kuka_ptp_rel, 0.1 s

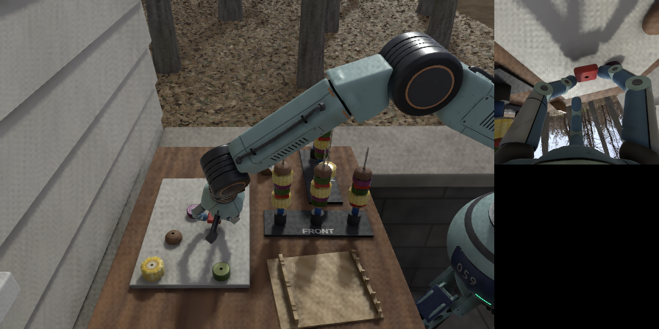R joints 20 45 72 -35 55 67, 527 -335 51, -11 -51 -85, 45 -79 42, 43, tips 0 -8 148, 36 22 147, -33 19 147. Torso joints 211. Base. Camera 724 314 656, -31 -76 -57, -92 38 -1

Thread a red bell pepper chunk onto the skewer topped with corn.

PTP_REL {A1 1.60, A2 -3.23, A3 1.28, A4 4.28, A5 -0.10, A6 -9.00}
GRIP(38.6)
